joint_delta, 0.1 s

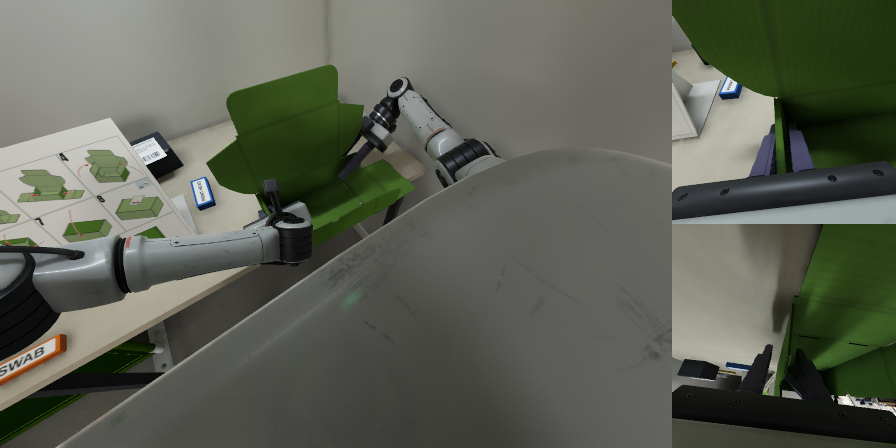R joints 44 37 -8 43 82 -104 79, 525 -346 840, 5 77 -63, -100 6 0, 39. L joints 79 -8 -115 89 -153 82 -66, 513 -104 835, 79 -4 -61, -6 -100 -1, 16. Torso joints 357. Base. Head -37 57. Camera 126 -42 1312, 44 -33 -84, -60 -80 0

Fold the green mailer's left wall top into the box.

R496501502506501500503500 L500500500500500500500491 B500500500
